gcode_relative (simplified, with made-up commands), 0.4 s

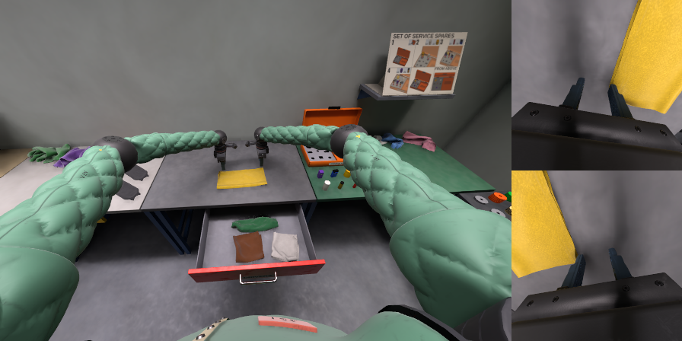R 985 -115 830, 0 0 -100, 100 2 0, 44. L 969 127 830, -1 0 -100, -100 -2 1, 44. Base. Head -5 44. Camera 153 -7 1579, 71 -6 -70, -9 -100 0

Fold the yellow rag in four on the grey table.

T1 G91 G1 X0.7 Y-0.1 Z1.7
T2 G91 G1 X0.4 Y0.2 Z2.0 A-0.1 B-0.3 C0.0 S44.1
